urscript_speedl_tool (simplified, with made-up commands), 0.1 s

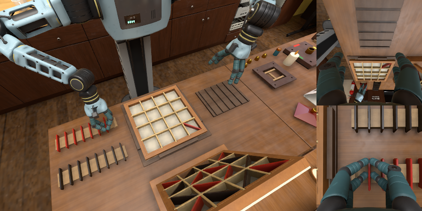R -241 590 292, 16 92 -35, -91 0 -42, 0, tips 19 -8 131, 19 8 132, -19 10 131, -19 -10 131. L 270 450 476, -27 95 -12, 42 0 -91, 112, tips 19 66 131, 19 -66 131, -19 -66 131, -19 66 131. Base. Camera 622, -1 83 56, 100 1 0

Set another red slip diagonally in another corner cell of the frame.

right: speedl(in_tool([0.013, -0.002, -0.022, 0.00, 0.00, 0.00]), a=5)
right: rq_move(255)
right: set_thumb([0.000, 0.006, -0.009])
right: set_index([0.000, -0.022, -0.014])
right: set_middle([0.000, 0.000, 0.000])
right: set_ring([0.000, 0.013, -0.008])
left: speedl(in_tool([0.000, 0.000, 0.000, 0.00, 0.00, 0.00]), a=5)
left: rq_move(0)
left: set_thumb([0.000, 0.000, 0.000])
left: set_index([0.000, 0.000, 0.000])
left: set_middle([0.000, 0.000, 0.000])
left: set_ring([0.000, 0.000, 0.000])
set_base([0.000, 0.000, 0.00])
